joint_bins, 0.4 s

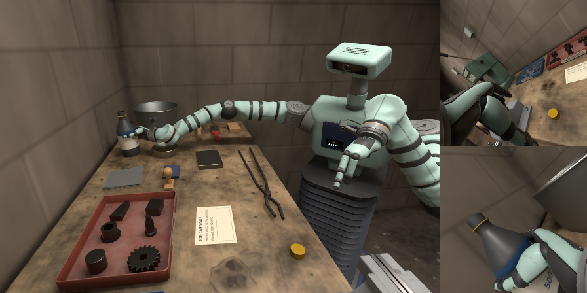R joints 90 79 -107 44 32 -51 -143, 648 -776 103, 88 -47 -5, -47 -88 -3, 69, tips 11 -1 104, 18 83 105, 3 80 106. L joints 82 29 -18 104 72 -131 88, 624 85 172, 33 -9 -94, -94 5 -33, 61, tips 13 11 103, 13 -89 104, 6 -36 62. Torso joints 147. Camera 1140 152 455, -72 -57 -40, -62 78 -1

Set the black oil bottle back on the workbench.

128 128 128 128 128 128 128 180 125 86 138 130 156 128 127 147 131 128 128 128 128 128 128 128 193 128 128 128 128 128 128 128 128 128 128
